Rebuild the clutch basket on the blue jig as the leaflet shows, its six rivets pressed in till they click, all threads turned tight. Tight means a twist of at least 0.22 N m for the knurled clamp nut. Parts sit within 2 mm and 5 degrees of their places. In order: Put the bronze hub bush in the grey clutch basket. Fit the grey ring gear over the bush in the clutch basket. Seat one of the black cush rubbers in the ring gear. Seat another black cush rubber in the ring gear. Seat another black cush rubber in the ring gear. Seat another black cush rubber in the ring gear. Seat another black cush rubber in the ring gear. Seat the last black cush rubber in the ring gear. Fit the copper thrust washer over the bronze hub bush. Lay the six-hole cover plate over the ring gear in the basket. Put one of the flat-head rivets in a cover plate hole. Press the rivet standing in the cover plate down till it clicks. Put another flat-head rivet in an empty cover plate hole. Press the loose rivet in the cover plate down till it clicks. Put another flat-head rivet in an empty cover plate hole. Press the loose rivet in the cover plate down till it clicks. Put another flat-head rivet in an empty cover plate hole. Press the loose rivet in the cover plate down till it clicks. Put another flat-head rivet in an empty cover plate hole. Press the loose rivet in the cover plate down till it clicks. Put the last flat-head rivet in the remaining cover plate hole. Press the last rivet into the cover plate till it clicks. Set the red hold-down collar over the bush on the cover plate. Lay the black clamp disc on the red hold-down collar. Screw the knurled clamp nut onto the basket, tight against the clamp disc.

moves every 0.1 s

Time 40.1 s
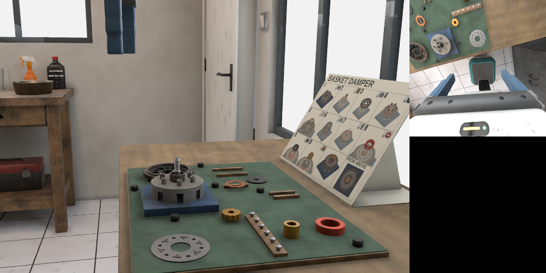C513 R469503411500600500503500400110e383413397

hold
B504500500
B514500500
B524500500
B529500500
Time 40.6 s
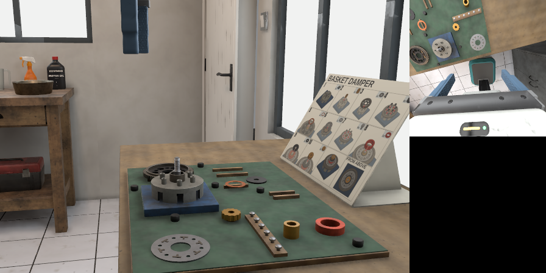C513 R475503411501600500503500400110e388413398

B526500500
B516500500
hold
hold
hold
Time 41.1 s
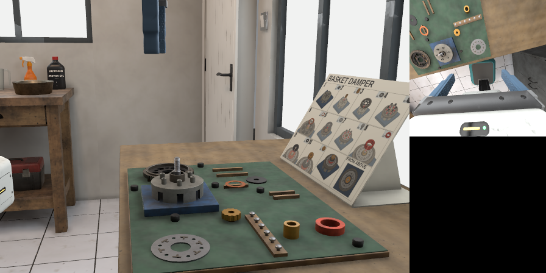C513 R482503411500600500503500400110e395413398

hold
hold
hold
R504504501500500500460
R510509502500501500460
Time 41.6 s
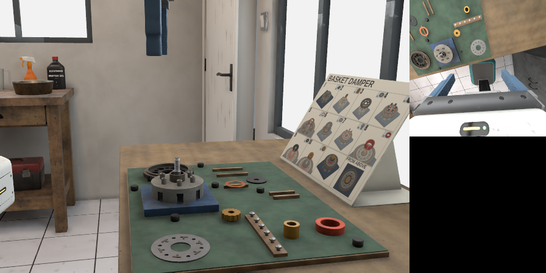C513 R483504412500600500503500400107e396413398

R519518503500501500460
R527525505500502500460
R533532506500502500460
R537535507500502500461
R538536507500503500500
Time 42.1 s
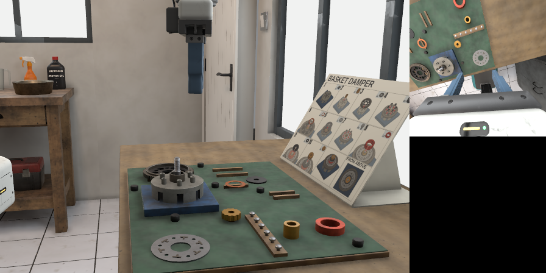C513 R499519415499600500499500400062e415418401

R538536507
R538536507500502499500
R538536507500503499500
R538536507500503499500
R538536507500503499500
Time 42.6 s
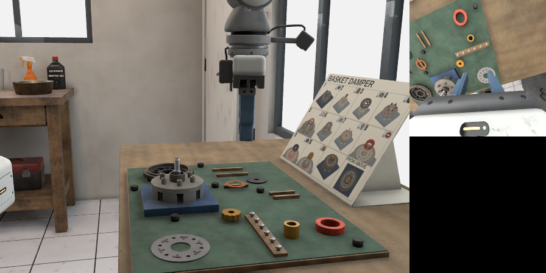C513 R519539419500600500495500400045e438430406

R537537507
R535537507500502500500
R532538506
R528539505500501499500
R521539503
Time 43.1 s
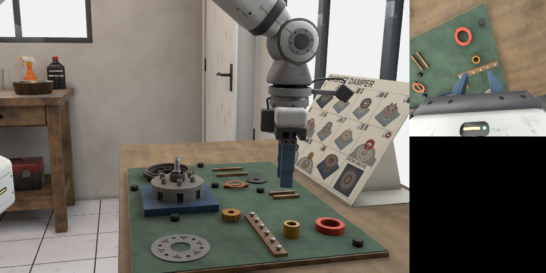C513 R536559422499600500492499400045e458448409

R515536502
R508527501
R503517501
R500508500
hold
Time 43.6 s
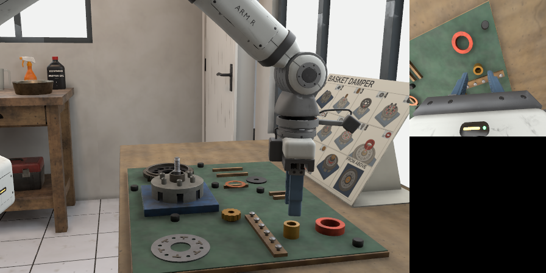C513 R539570423500600500492500400045e464457411

hold
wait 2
R500503500
R500507500
R499513499
R499517499
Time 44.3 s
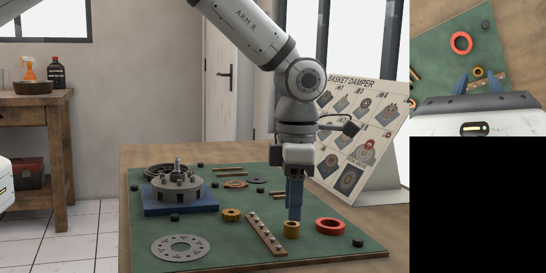C513 R539573423500600500492500400045e465458411

R499516499
R500510500
R500505500
hold
hold
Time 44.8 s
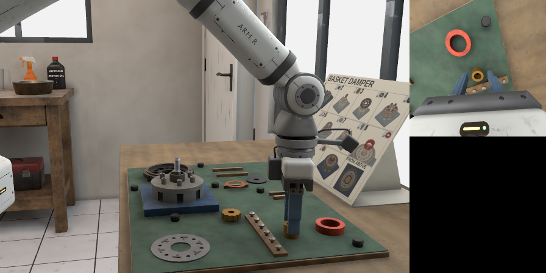C513 R539578422500600500492500400045e467461411

R499499500501500500460
R499499500501500500460
R500500500500500500460
R500500500500500500466
hold
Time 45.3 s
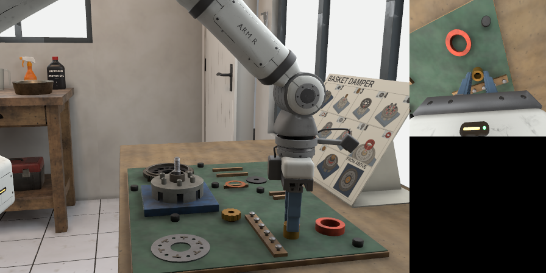C513 R539578422500600500492500400027e467461411

hold
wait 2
R499495500
R497488502
R490480508
R480475515
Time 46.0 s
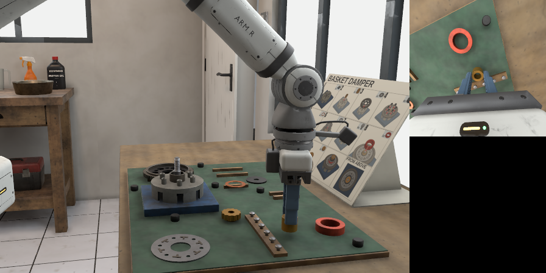C513 R537573424500600501492501400027e464457411

R472474522499501500500
R467477527
R464480529500502500500
R462481529500503500500
R461481530500503501500
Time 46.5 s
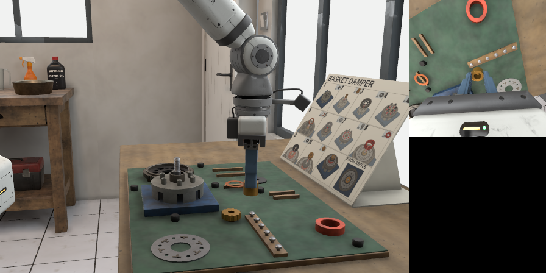C513 R519562437501600500489500401027e451443417

R461482531500503501500
R461482531501504501500
R461482530501504500500
R461483530500503500500
R462485530500503501500
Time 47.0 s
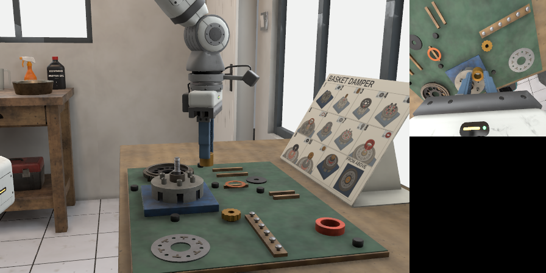C513 R498552453501600500483500402027e436432423

R465488528
R469492523
R479499515500501500500
R490505508
R498506503
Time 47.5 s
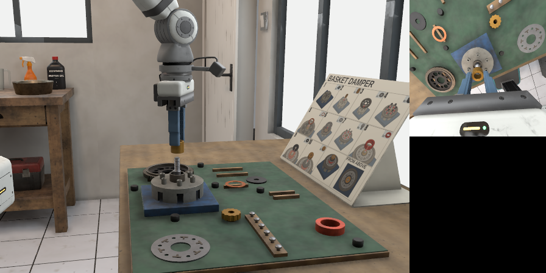C513 R485550463500600500480500402027e428428426

hold
hold
hold
hold
R499505500
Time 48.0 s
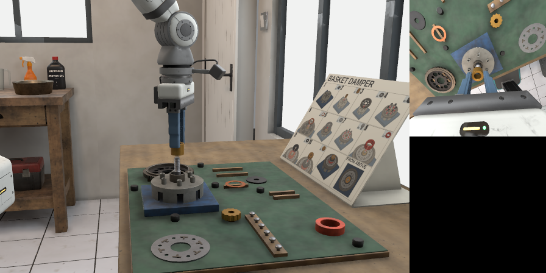C513 R485551463500600500480500402027e428429426

R499512499
R499517500
R500519500
R500520500
R500520500
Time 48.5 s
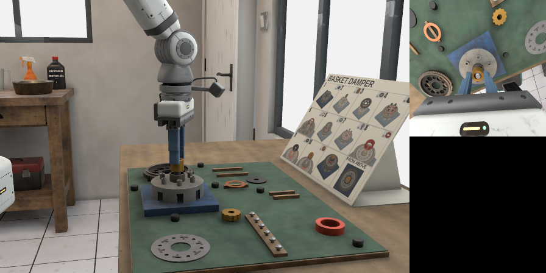C513 R485561463500600500480500402027e432432429

R500518500
R500515500
R500508500
hold
hold
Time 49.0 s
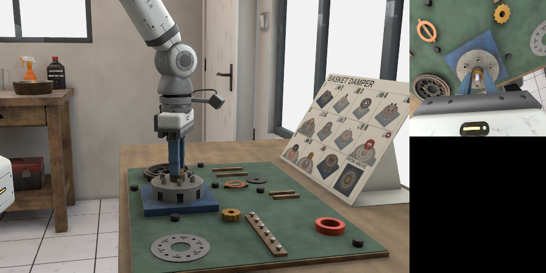C513 R485565463500600500480500402027e435435431

R500501500500500500511
hold
hold
hold
hold
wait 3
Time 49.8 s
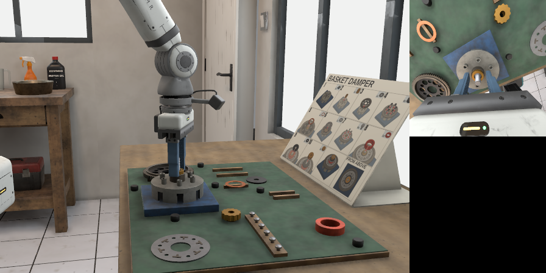C513 R485566463500600500480500402038e435435431

R500494500
R500487501
R499475502
R498468506500500500532
R496470519
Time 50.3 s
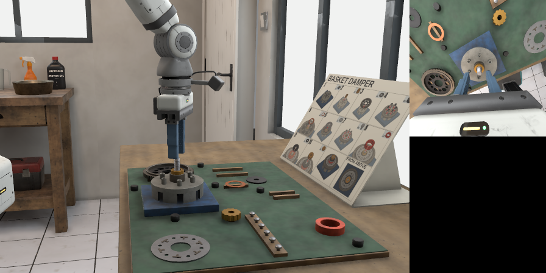C513 R484555465500600500480500402042e430431429

R494480534500501500500
R492496544500502500500
R491508548500503501500
R490516548500504501500
R491519548500505500500
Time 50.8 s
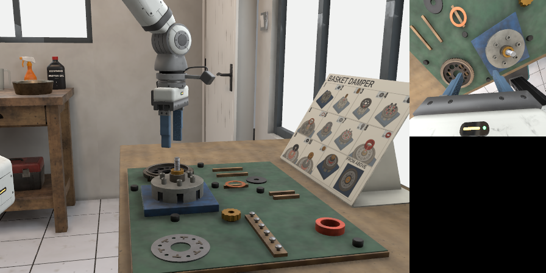C513 R480556488500600499475499403070e429435439

R491521547500504499500
R491522544501504500500
R493524537501503500500
R495525528501502500500
R497522516
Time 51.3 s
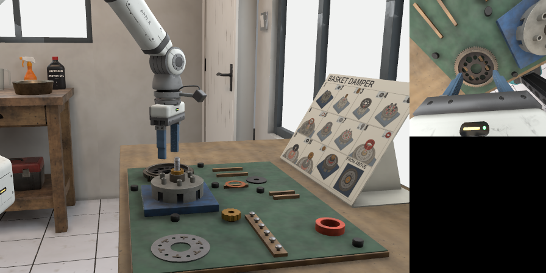C513 R476569508500600500470500405070e431447454

R499516505
R500508500
hold
hold
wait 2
R499506500
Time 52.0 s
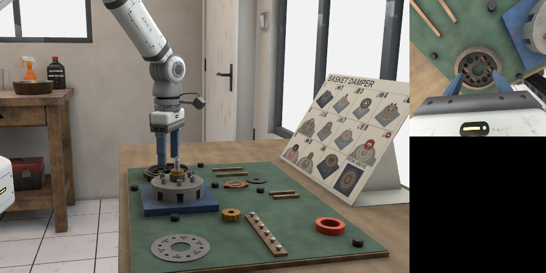C513 R476572508500600500470500405070e432450456

R499513500
R500517500500501500500
R500515501500501500518
R500509500
hold
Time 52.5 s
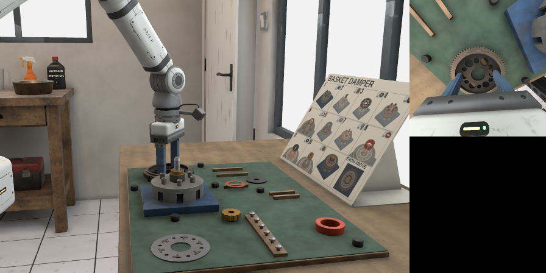C513 R475579508500600500469500405076e434454459

hold
hold
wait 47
R500493500
R500484499
R501471493
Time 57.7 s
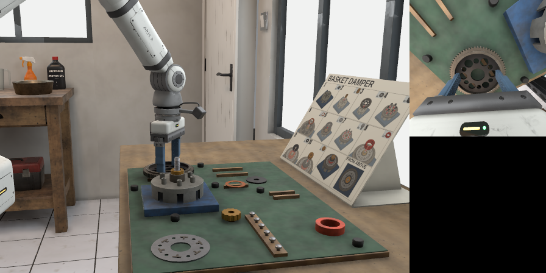C513 R476576508500600500469500405082e433452458

R502462484
R505459474
R507462465
R508466458
R509470453
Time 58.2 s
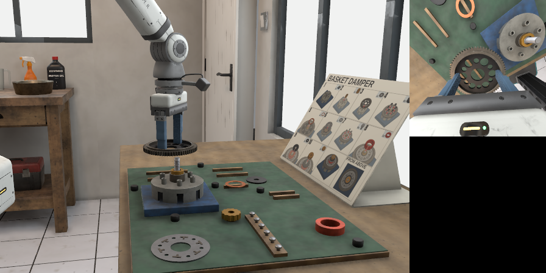C513 R479558494500600500469500405082e429438444

R509472451
R510476450
R510485450
R509498453
R506516466
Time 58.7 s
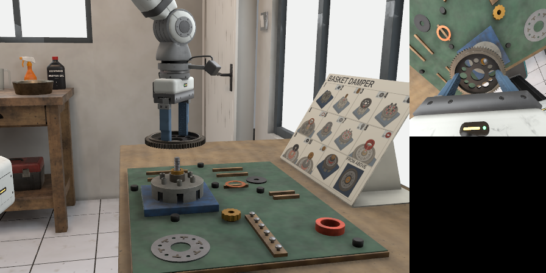C513 R483549470500600500469500405083e427429428

R503529481
R501529493
R500519498
R499507499
hold
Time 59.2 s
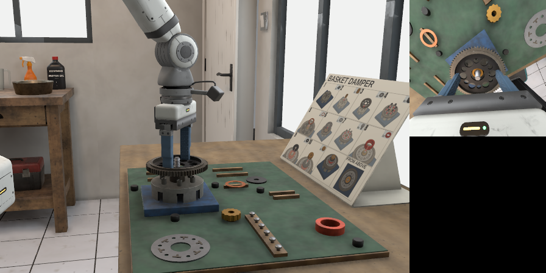C513 R485561463500600500469500405083e433433430

R500498500
hold
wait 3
R500501500
R500504500
R500507500
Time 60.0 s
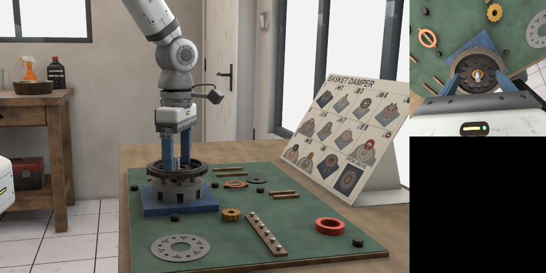C513 R485563463500600500469500405083e434434430

R499508500
R499508500
R500508500
R500507500
R500505500
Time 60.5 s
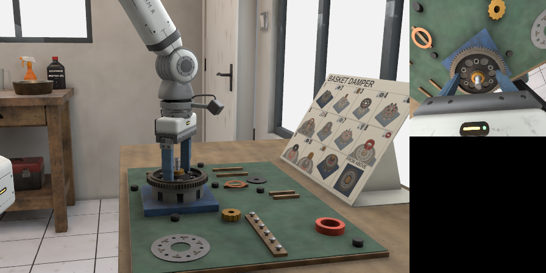C513 R485568463500600500469500405083e436436432

R499502500
hold
hold
R499500500500500500497
hold
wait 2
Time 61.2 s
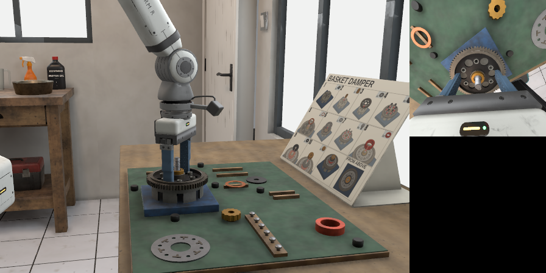C513 R485568463500600500469500405079e437437432

hold
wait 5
R500494500
R500487499
R500475498
R500466496
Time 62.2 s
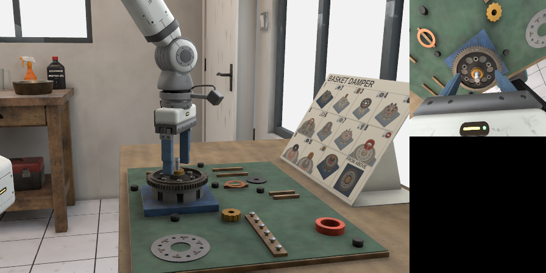C513 R485561463500600500469500405079e434434430

R501464491
R500469486500501500460
R500484483500507500460
R500497482500514500460
R501507483500517500460
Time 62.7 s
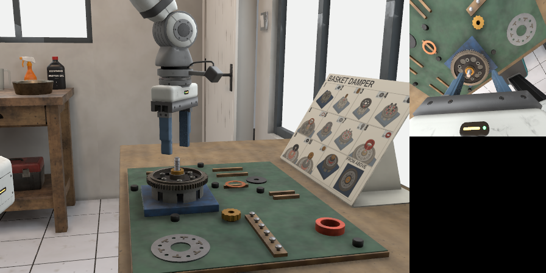C513 R485552455500600500456501410060e428427423

R501510484499518500466
R500511485499518500500
R500511485500518500500
R500511484500518500500
R501511485500518500500
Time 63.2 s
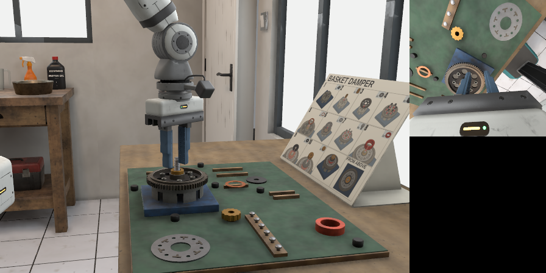C513 R485558447500600500429500429030e431428420

R500512486500518500500
R500513486500518500500
R500514487500517500500
R500516488500516500500
R500521490500510500500
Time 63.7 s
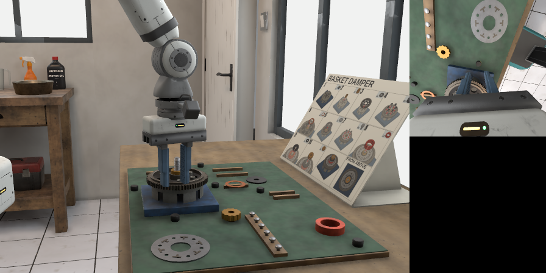C513 R486564440500600500412500452030e435431419

R500526493
R500523496
R500516498
R500508499
hold
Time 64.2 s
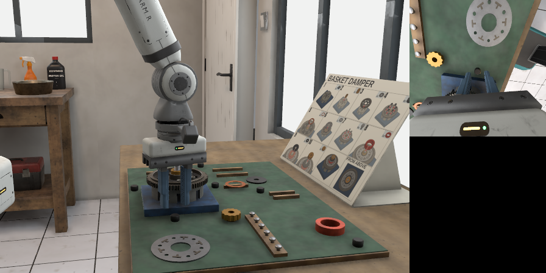C513 R486574438500600500411500455030e442436420

hold
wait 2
R500506501
R500511501
R500514500
R500513500
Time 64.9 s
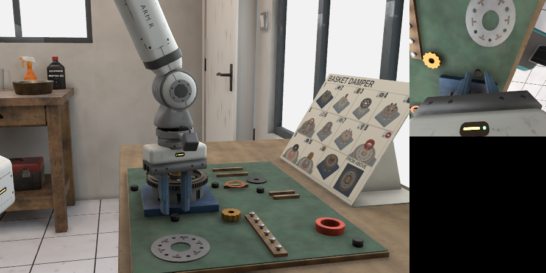C513 R486578438500600500411500455030e444438422

R499508500
hold
hold
R500500500500500500469
hold
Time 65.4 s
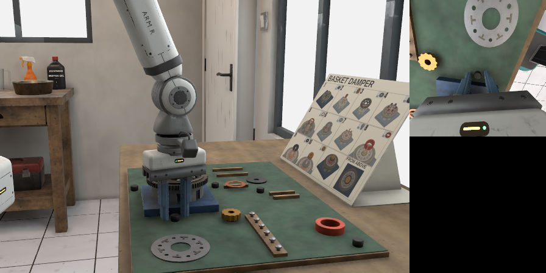C513 R485580438500600500411500455030e446439422

hold
hold
hold
hold
hold
hold
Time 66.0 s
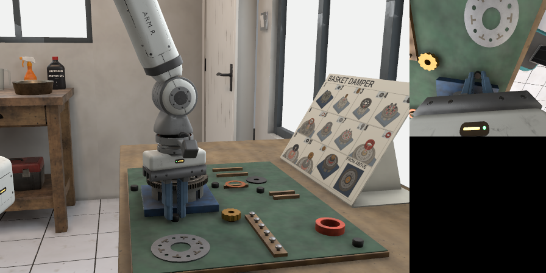C513 R486580438500600500411500455015e446440422

R500493500
R500485500
R500473501
R501464503
R502460509499499500500
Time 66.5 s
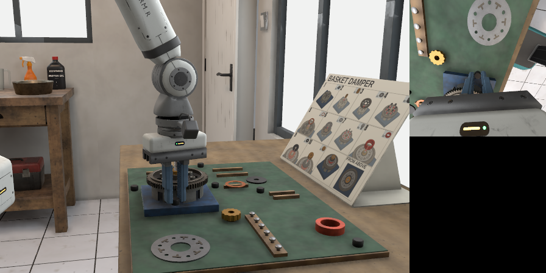C513 R486570439500600500411500455015e439433420

R504463515499497500500
R507475524500491500500
R508490530500485500500
R509503532500484500500
R508510529500486500500
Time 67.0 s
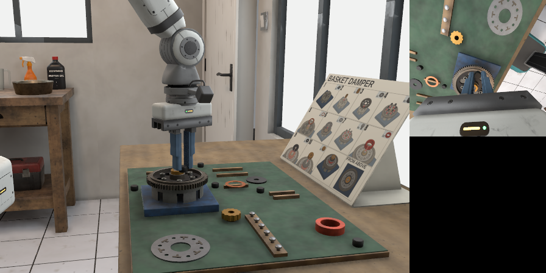C513 R489560452500600499420500439015e434432424

R505513518501491500500
R502513508
R500508502
R500503501
R500500500
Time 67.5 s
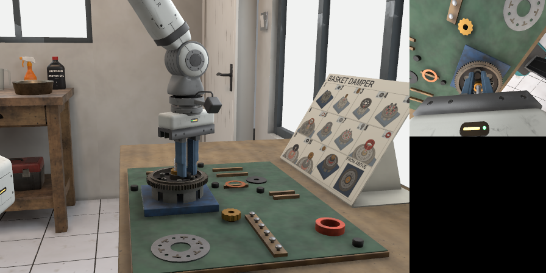C513 R490565457500600500426500433015e438435428

hold
hold
R500502500
R500504500
R500505500
R500504500
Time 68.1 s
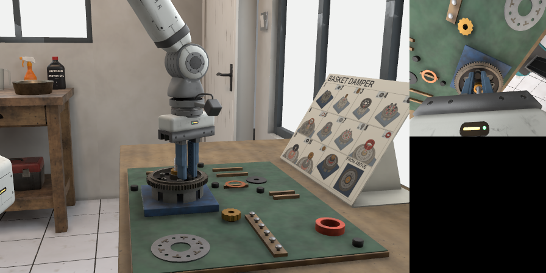C513 R491566457500600500425500433015e439436428

hold
R500501500
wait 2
R500501500500500500510
R500501500500500500507
hold
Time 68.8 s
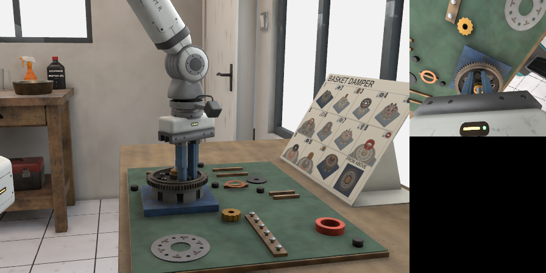C513 R491567457500600500425500433020e439436428

hold
R500501500
hold
R500499500
R500496500
R500495500500500500484
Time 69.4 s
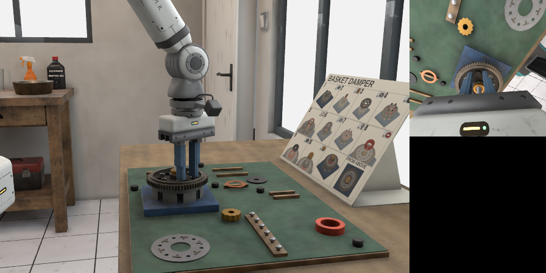C513 R491566457500600500425500433022e439436428

R500496500
R500500500
R500505500
R500507500
hold
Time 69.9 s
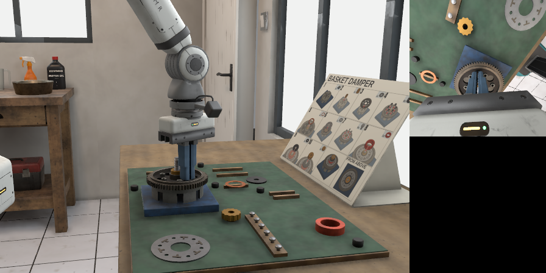C513 R491567457500600500425500433003e439436428

hold
R500496500
R500488500
R501475503
R503467507500500500528
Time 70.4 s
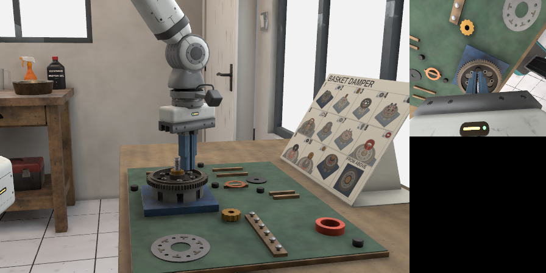C513 R491560458500600500425501433003e436434427

R507472515500498500500
R511484523500495500500
R513498527499489500500
R513508526499484500500
R512513524500482500500
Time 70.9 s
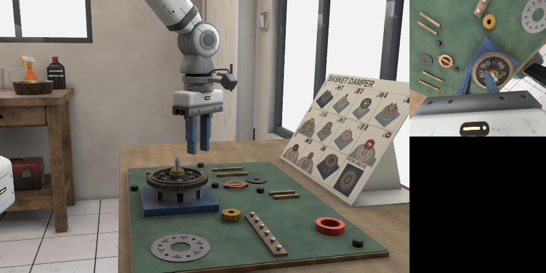C513 R497556470500600499439500421031e437436431

R511514523501482500500
R511514523501482500500
R511514523500482500500
R511516522500482500500
R510517521500483500500
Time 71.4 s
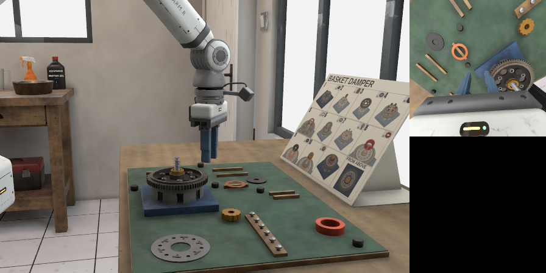C513 R502564482500600499468499405031e443446440

R510520520500488500500
R508523518501493500500
R505521512501497500500
R502515505
R501507501500500499500
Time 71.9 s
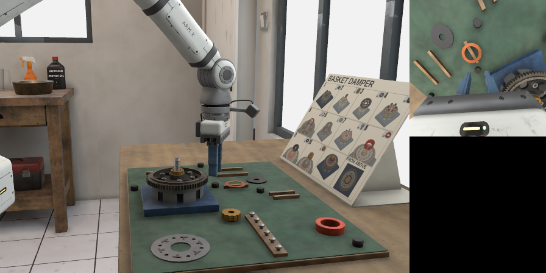C513 R505574488500600500477500403031e448456446

hold
hold
hold
R500500500
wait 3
R500505500
R500511500
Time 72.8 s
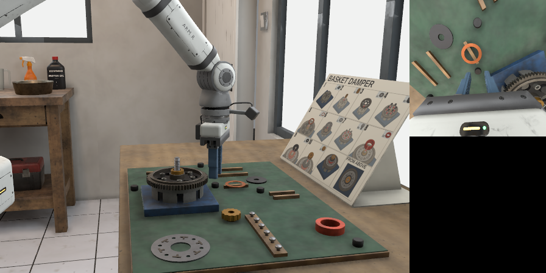C513 R505576488500600500477500403031e448456446

R500515499
R500513499
R499508499
hold
hold
R500500500500500500469
